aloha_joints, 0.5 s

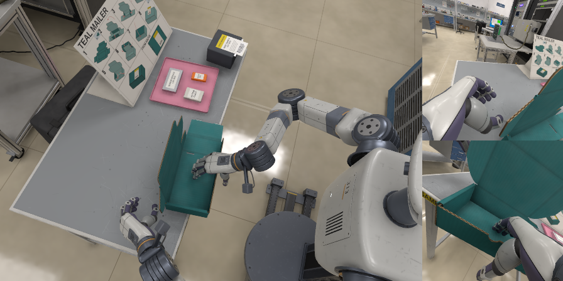R joints 43 35 -60 130 19 -88 68, 473 -57 11, 11 15 -98, 99 11 13, 92, tips 15 -7 124, 21 100 125, 4 101 125, -13 101 122, -28 101 104. L joints 38 32 -23 102 58 -63 52, 624 115 115, 6 -76 -65, -100 -5 -3, 40, tips 15 -19 124, 21 -74 125, 4 -74 125, -12 -75 122, -28 -77 109. Torso joints 586. Base. Camera 435 288 994, 7 -44 -89, -95 -30 7
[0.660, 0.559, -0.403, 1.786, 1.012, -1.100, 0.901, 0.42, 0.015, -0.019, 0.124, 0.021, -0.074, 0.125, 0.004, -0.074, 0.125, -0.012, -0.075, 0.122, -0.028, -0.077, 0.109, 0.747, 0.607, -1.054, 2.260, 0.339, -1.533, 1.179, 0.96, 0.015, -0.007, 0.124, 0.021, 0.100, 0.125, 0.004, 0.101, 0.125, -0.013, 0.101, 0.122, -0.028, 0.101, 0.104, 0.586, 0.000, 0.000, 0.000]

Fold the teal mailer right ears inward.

[0.472, 0.568, -0.384, 2.068, 0.752, -1.032, 1.057, 0.42, 0.015, -0.020, 0.125, 0.021, -0.074, 0.125, 0.004, -0.075, 0.126, -0.012, -0.075, 0.122, -0.028, -0.077, 0.109, 0.738, 0.604, -1.052, 2.231, 0.385, -1.535, 1.178, 0.79, 0.015, -0.007, 0.124, 0.021, 0.100, 0.125, 0.002, 0.080, 0.126, -0.013, 0.101, 0.122, -0.028, 0.101, 0.104, 0.586, 0.000, 0.000, 0.000]
